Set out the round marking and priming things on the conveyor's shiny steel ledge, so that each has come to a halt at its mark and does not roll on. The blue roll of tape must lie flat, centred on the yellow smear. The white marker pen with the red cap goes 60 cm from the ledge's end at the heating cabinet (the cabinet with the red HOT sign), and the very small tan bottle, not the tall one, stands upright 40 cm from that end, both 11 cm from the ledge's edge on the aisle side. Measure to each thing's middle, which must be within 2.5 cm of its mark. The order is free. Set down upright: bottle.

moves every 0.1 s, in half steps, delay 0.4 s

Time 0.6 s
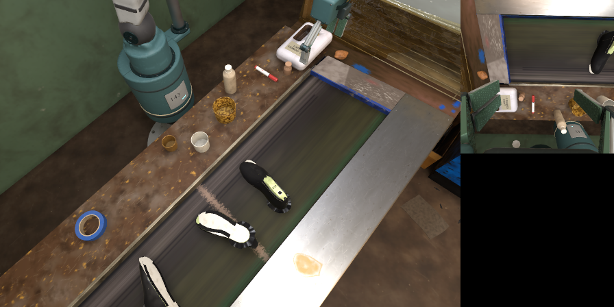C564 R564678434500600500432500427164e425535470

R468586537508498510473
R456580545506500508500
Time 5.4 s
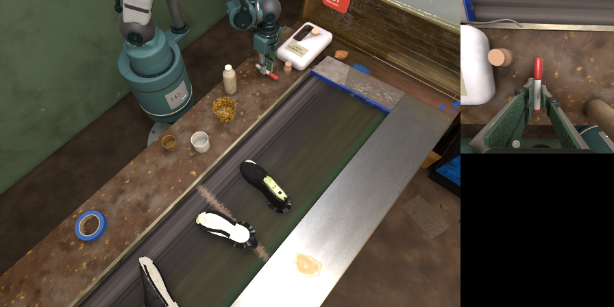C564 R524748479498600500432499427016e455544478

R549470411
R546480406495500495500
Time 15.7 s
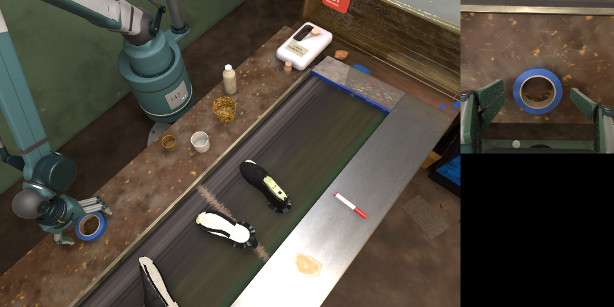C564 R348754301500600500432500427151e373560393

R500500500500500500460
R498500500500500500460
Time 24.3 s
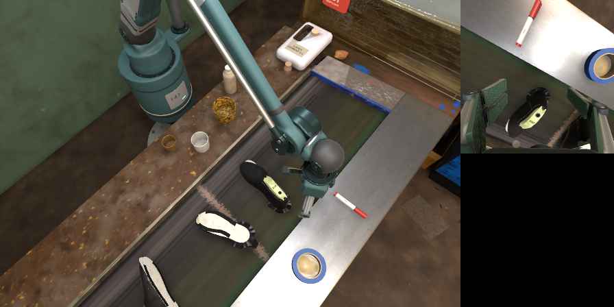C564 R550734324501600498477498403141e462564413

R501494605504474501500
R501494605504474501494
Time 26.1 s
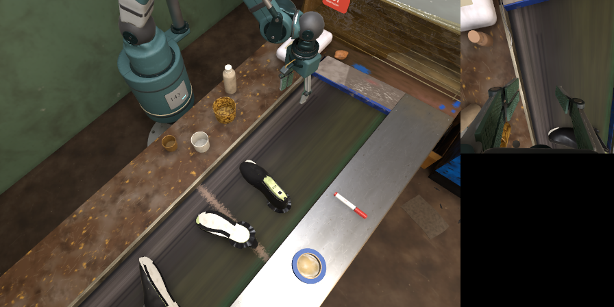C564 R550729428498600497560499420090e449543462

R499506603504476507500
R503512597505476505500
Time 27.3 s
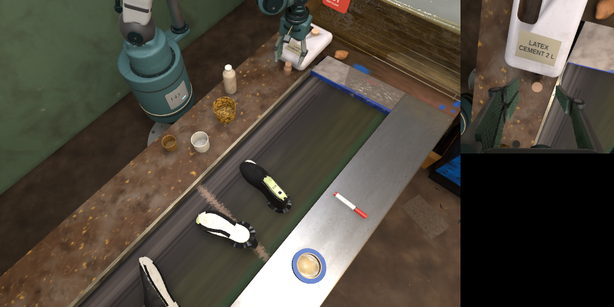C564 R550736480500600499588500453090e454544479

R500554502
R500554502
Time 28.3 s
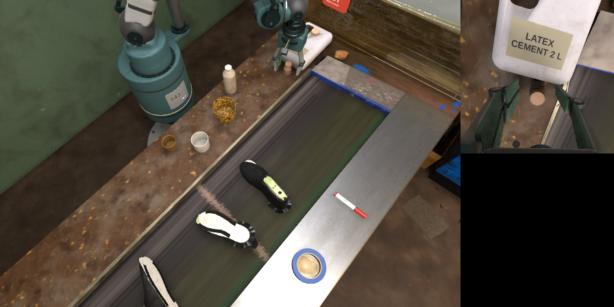C564 R550751481501600500588499453090e468551479

R500500500500500500460
hold
R500500500500500500460
R500500500500500500465
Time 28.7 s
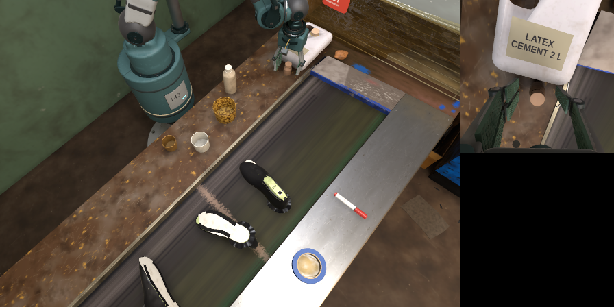C564 R550751481500600500588500453090e468551479

hold
hold
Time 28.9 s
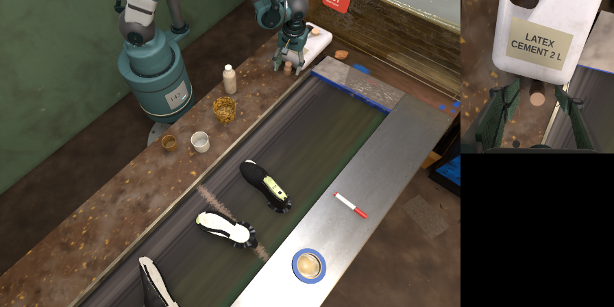C564 R550751481500600500588500453087e468551479

hold
hold
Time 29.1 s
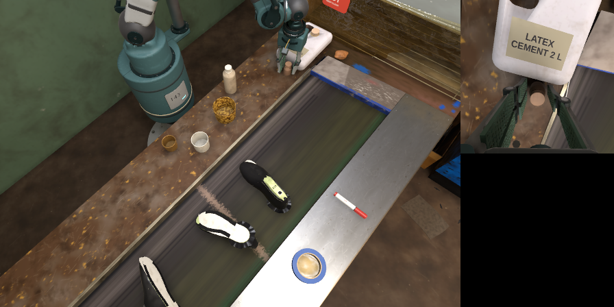C564 R550751481500600500588500453050e468551479

R500496500500500500490
R500482498500500500490
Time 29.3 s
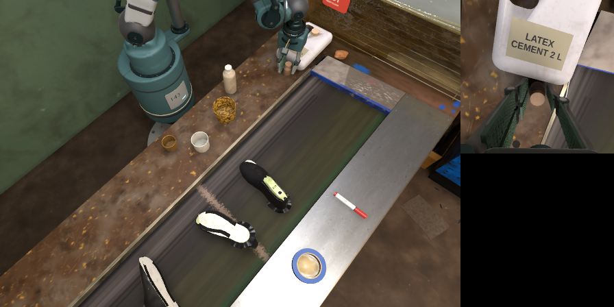C564 R550751481500600500588500453038e468551479

R504464493
R514448475
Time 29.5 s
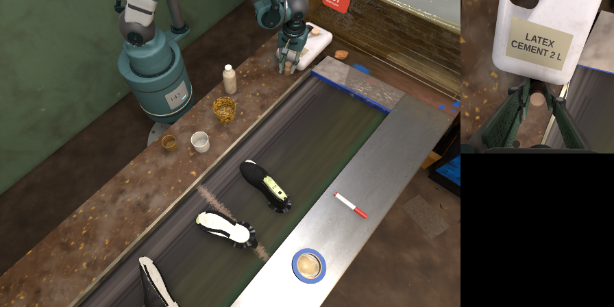C564 R550751481500600500588500453036e468551479

R527438455
R538438437
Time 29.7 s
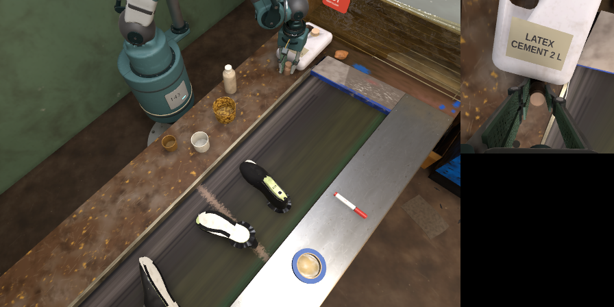C564 R550751481500600500588500453035e468550479

R547448427
R551462418
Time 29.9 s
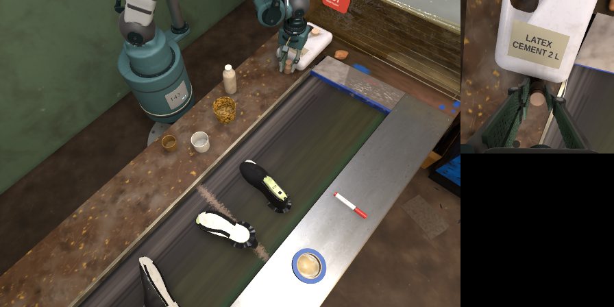C564 R550747480500600500588500453035e464548478

R554472414
R557482411
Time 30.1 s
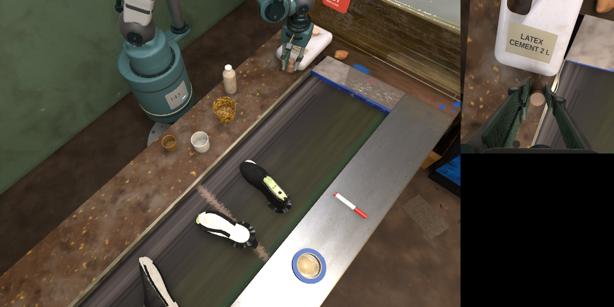C564 R553739475499600500588501453035e459546476

R557490409
R557494409
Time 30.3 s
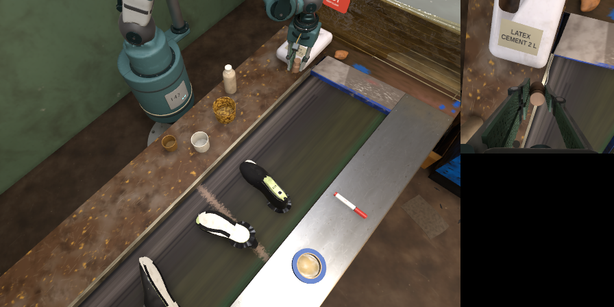C564 R558733467499600501588501453035e457545473

R557496409
R557498409
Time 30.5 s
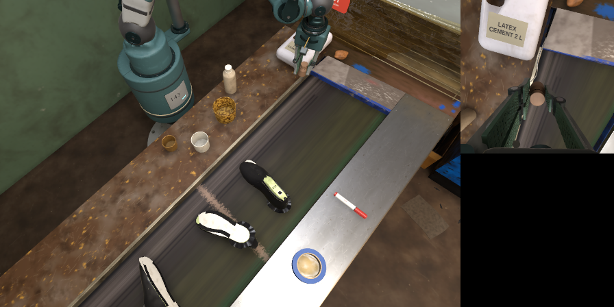C564 R564730458499600502588501453035e457545470

R555502409
R555502409
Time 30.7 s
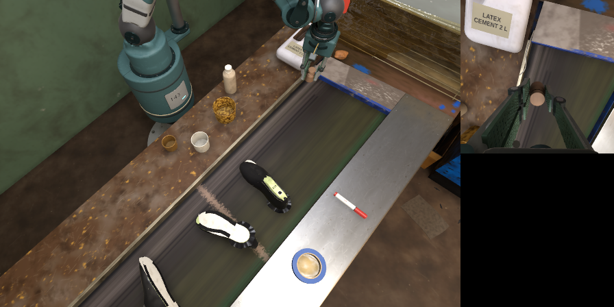C564 R569729450499600502588501453035e461547466

R557504409
R557504409
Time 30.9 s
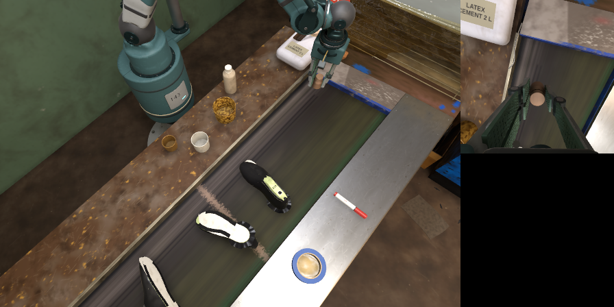C564 R577728438499600502588501453035e465550462

R557506409
R557506409
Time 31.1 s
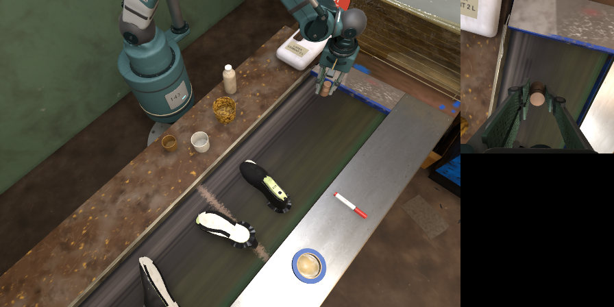C564 R581728431499600502588501453035e469552458

R557508409
R555508409
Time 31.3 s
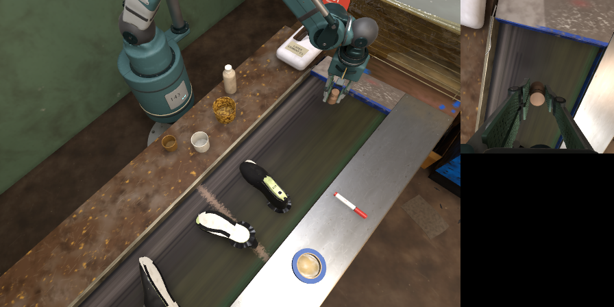C564 R588728420499600501588501453035e473556453

R555510409
R557512409
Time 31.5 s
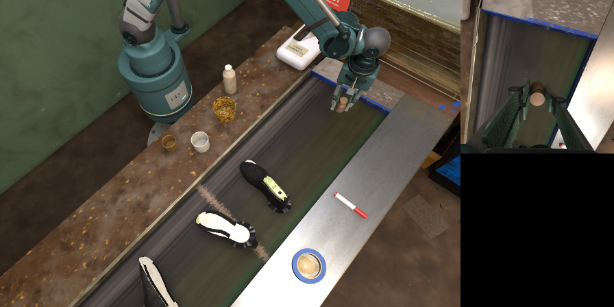C564 R595728408499600501588502453035e478560448

R557514409
R557516411
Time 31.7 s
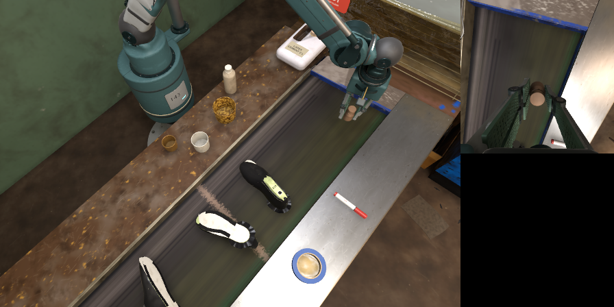C564 R602729398499600501588502453035e482564444

R555520411
R552528414
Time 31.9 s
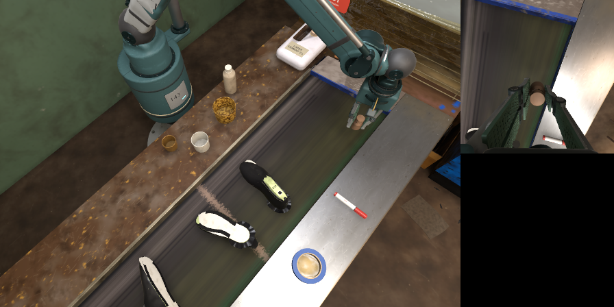C564 R606730390499600501588502453035e487569439

R549536419
R540544436
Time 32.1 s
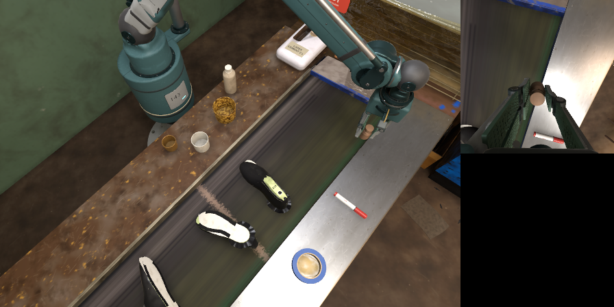C564 R614731378499600501588502453035e492575433

R529546456
R514538477497500497500
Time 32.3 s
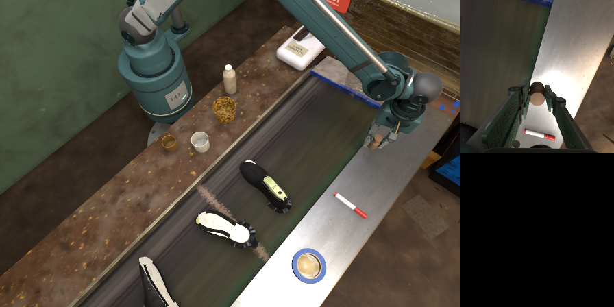C564 R619733371499600501588502453035e496582428

R504528493
R500514500
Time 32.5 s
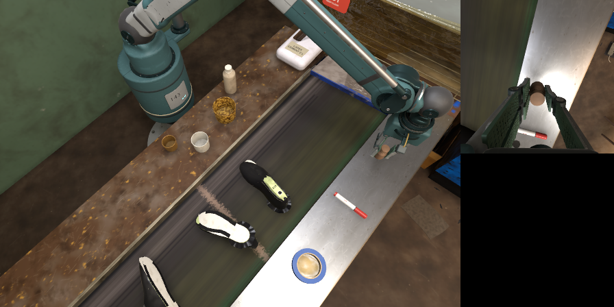C564 R626737359499600501588502453035e501590423

hold
hold
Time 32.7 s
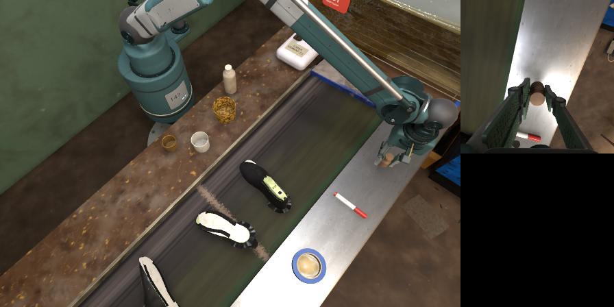C564 R629741355499600501588502453035e504596420

R500512500
R500524500
